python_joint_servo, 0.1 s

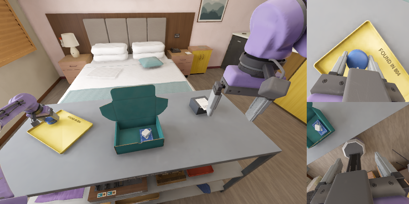R joints 154 38 63 100 96 124 -169, 396 -151 1195, 0 0 -100, 0 -100 0, 94. L joints 110 68 37 42 -38 -64 7, 514 745 861, 31 15 -94, 44 -90 0, 57. Torso joints 696. Base. Camera 135 16 1422, 76 14 -64, 18 -98 0
right.servo_j([2.689, 0.664, 1.099, 1.745, 1.681, 2.162, -2.951])
right.gripper.move(0.094)
left.servo_j([1.927, 1.192, 0.654, 0.729, -0.667, -1.118, 0.129])
left.gripper.move(0.057)
torso.move(0.696)
base.move(0.000, 0.000, 0.000)

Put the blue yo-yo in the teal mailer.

right.servo_j([2.690, 0.666, 1.099, 1.747, 1.681, 2.161, -2.951])
left.servo_j([2.126, 1.230, 0.635, 0.802, -0.776, -1.253, 0.251])
left.gripper.move(0.055)
